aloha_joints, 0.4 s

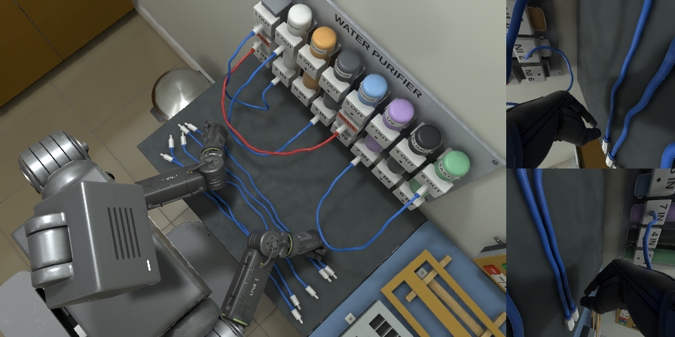R joints -15 8 -25 102 -56 -69 20, 381 -230 34, 3 -74 -67, 100 5 0, 0, tips 13 31 105, 14 47 105, 5 36 63, -8 34 56, -18 33 50. L joints -12 3 -22 98 -59 -75 23, 379 239 34, -11 73 -67, -99 -15 0, 0, tips 13 -31 105, 14 -47 106, 5 -36 63, -8 -34 56, -18 -33 50. Torso joints 876. Base. Camera 183 -177 1286, 17 19 -97, 74 -67 0
[-0.207, 0.046, -0.379, 1.716, -1.034, -1.315, 0.407, 0.00, 0.013, -0.031, 0.105, 0.014, -0.047, 0.106, 0.005, -0.036, 0.063, -0.008, -0.034, 0.056, -0.018, -0.033, 0.050, -0.258, 0.132, -0.431, 1.786, -0.976, -1.199, 0.342, 0.00, 0.013, 0.031, 0.105, 0.014, 0.047, 0.105, 0.005, 0.036, 0.063, -0.008, 0.034, 0.056, -0.018, 0.033, 0.050, 0.876, 0.000, 0.000, 0.000]

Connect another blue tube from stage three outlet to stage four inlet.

[-0.199, 0.043, -0.380, 1.680, -1.040, -1.300, 0.433, 0.18, 0.013, -0.020, 0.105, 0.013, -0.058, 0.106, 0.005, -0.036, 0.063, -0.009, -0.034, 0.055, -0.018, -0.033, 0.051, -0.253, 0.146, -0.419, 1.743, -0.978, -1.166, 0.377, 0.18, 0.013, 0.020, 0.105, 0.013, 0.058, 0.105, 0.005, 0.036, 0.063, -0.008, 0.034, 0.056, -0.018, 0.033, 0.050, 0.876, 0.000, 0.000, 0.000]
